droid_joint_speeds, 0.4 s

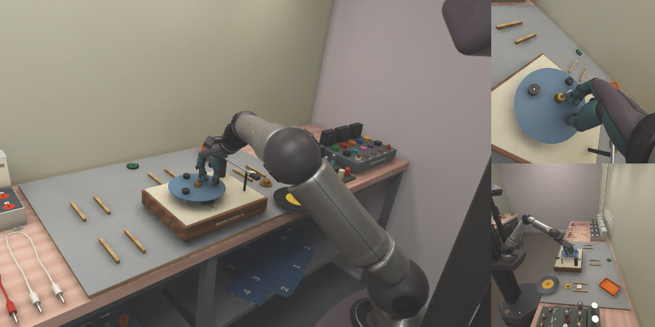R joints -43 46 -71 86 -111 -50 135, 654 26 125, 0 0 -100, 100 7 0, 24, tips 15 27 125, 24 64 124, 6 67 125, -10 40 66, -22 39 60. Torso joints 596. Base. Camera -124 646 637, 65 -64 -41, -66 -74 11

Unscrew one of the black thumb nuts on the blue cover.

[0.05, -0.05, -0.01, 0.07, 0.03, -0.01, -0.13, 0.75, 0.005, -0.001, 0.002, 0.000, 0.004, 0.001, 0.000, 0.000, 0.000, 0.000, 0.000, 0.000, 0.000, 0.000, 0.000, 0.000, 0.000, 0.002, -0.002]
